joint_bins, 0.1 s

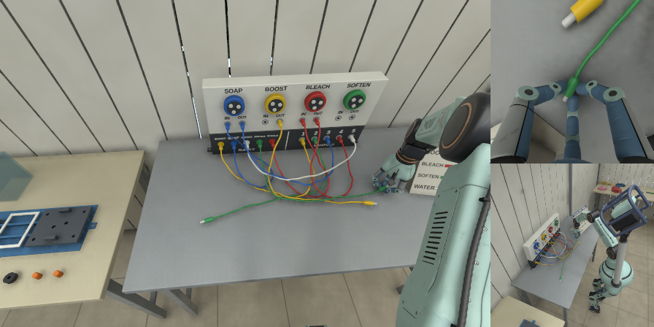R joints 35 46 80 5 47 -52, 465 -349 15, 0 -1 -100, 97 23 0, 15, tips 0 -17 147, 11 8 145, -13 8 146. Torso joints 278. Base. Head -6 49. Camera 50 202 676, 66 -7 -75, -10 -99 0

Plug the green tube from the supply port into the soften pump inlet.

128 128 128 128 128 128 1 128 128 128 128 128 128 128 128 128 128 128 128 128 128 128
